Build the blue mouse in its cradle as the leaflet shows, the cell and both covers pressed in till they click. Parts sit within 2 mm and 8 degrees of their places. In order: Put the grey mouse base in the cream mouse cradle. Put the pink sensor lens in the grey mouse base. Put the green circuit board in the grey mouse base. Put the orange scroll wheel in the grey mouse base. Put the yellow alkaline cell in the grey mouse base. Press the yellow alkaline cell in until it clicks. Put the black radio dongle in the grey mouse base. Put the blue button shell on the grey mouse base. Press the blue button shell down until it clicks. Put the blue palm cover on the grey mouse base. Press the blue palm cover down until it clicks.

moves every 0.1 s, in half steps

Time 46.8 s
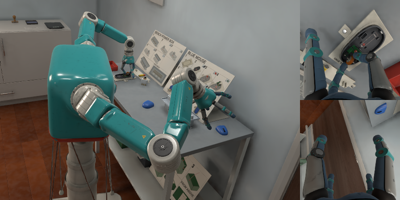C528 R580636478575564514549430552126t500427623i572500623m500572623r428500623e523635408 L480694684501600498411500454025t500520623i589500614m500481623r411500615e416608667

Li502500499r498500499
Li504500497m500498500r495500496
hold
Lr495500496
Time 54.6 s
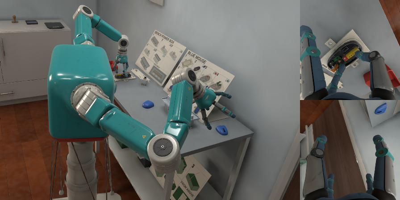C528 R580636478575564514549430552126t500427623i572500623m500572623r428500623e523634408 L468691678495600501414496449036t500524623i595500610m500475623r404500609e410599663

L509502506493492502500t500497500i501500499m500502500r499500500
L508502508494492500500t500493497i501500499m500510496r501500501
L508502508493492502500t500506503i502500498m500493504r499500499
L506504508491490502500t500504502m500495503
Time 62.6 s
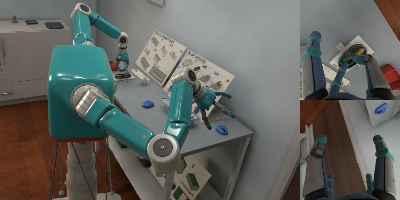C528 R580636478575564514549430552126t500427623i572500623m500572623r428500623e524635408 L470686673502600498411501455010t500512623i583500618m500489624r415500617e407596660

L488532499
L496520501
hold
hold
hold
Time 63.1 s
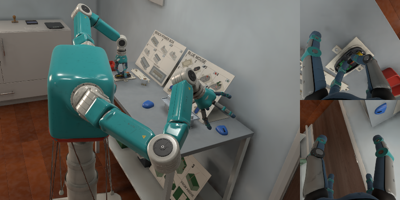C528 R580636478575564514549430552126t500427623i572500623m500572623r428500623e523635408 L469690673502600498411501455010t500512623i583500618m500489624r415500617e408596661

L502512500500496500500
L502524500500492500500
L500526500
L498520500t500496498m500506497r497500498
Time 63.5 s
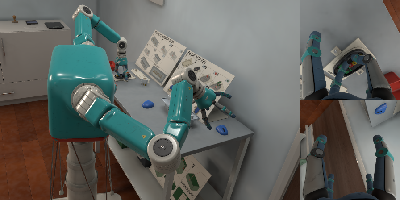C528 R580636478575564514549430552126t500427623i572500623m500572623r428500623e524635408 L470694673502600498412501452010t500512623i583500618m500489624r415500617e409599662

L498510500t500499499m500502499r499500499
Lt500501500m500499500r500500501
Lt500502500m500498500
Lt500503500m500497500r499500500
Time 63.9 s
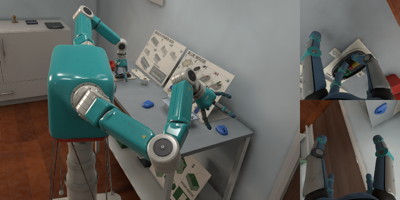C528 R580636478575564514549430552126t500427623i572500623m500572623r428500623e524635408 L469696673502600498412501452013t500514623i583500618m500487624r416500618e409599663

Lt500504500m500496500
Lt500504500
Lt500504501
Lt500504501
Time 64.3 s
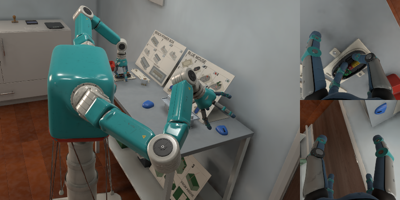C528 R580636478575564514549430552126t500427623i572500623m500572623r428500623e524635408 L469696673502600498412501452019t500516622i583500618m500483624r415500617e409599663

Lt500504501
Lt500504501
Lt500504501
hold
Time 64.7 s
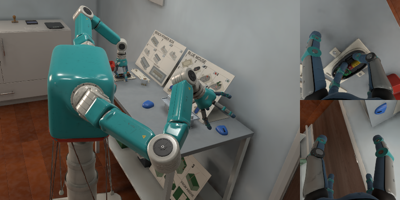C528 R580636478575564514549430552126t500427623i572500623m500572623r428500623e524635408 L469696673502600498412501452021t500518622i583500618m500483624r415500617e409599663

L499496498
L500482500
L502466499502502499500t500508501i504500498m500495499r497500498
L520452493505512495500t500514500i508500495m500487499r493500495
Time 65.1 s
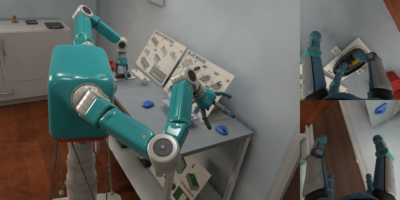C528 R580636478575564514549430552126t500427623i572500623m500572623r428500623e523635408 L470693673502600499412501452025t500521623i584500618m500482624r414500617e408598662

L539446483509526490500t500519500i510500493m500479500r492500494
L555444477516544485500t500514500i508500493m500481500r493500494
L565440473523558481500i506500495r495500496
L565442473530562481500i504500497
